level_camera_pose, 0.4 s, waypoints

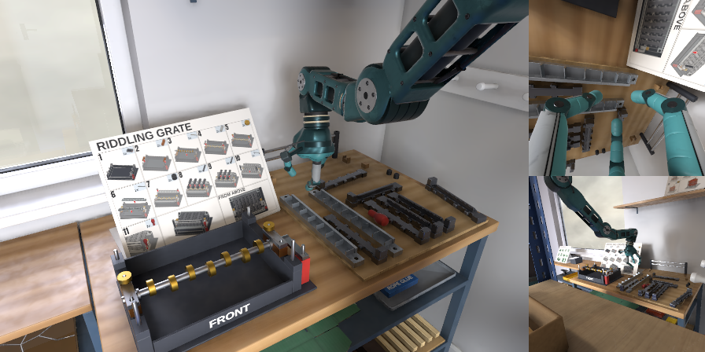R 101 427 814, -9 94 34, -17 -35 92, 50, tips 0 -34 153, 29 17 153, -29 17 152. Base. Camera 562, -1 46 89, 100 1 0
R525607453491594534483465592050t500500500i500500500m500500500 B500500500

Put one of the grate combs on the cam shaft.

R537607456497595532532471590050m501500501
